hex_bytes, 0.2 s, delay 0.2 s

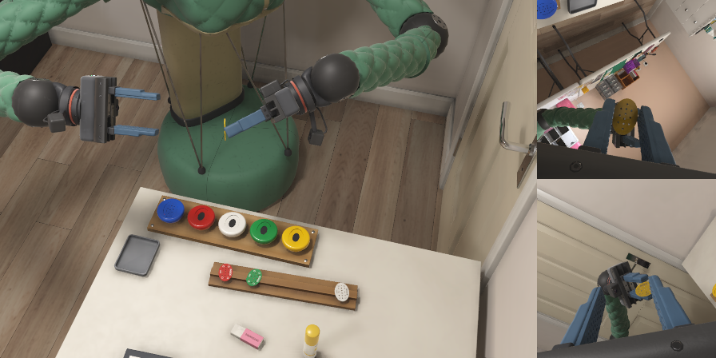R -194 767 758, 98 -5 -18, -7 78 -62, 50. L -58 821 772, -89 28 -36, 4 -73 -68, 27. Camera 1101, 1 78 63, 100 -1 0

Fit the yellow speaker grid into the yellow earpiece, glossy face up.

8008007FF8008008008BD8E07647A391786D975C97
